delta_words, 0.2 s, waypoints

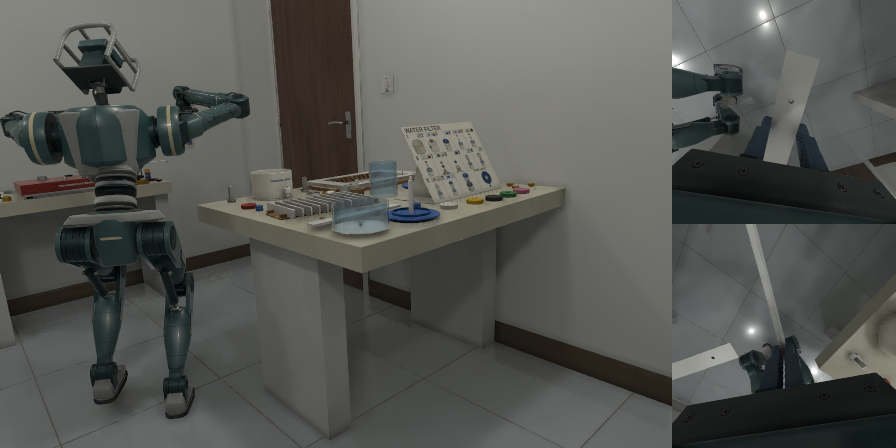R -658 74 2107, 0 100 1, 100 0 -4, 5. L -1032 143 2076, 0 100 1, -9 -1 100, 35. Base. Camera 1055, -1 22 97, 100 6 0

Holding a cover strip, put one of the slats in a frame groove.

R right 1 down 1 away 1 tipaway 0 close 4 L right 1 away 1 tipaway 0 close 35 B551510438
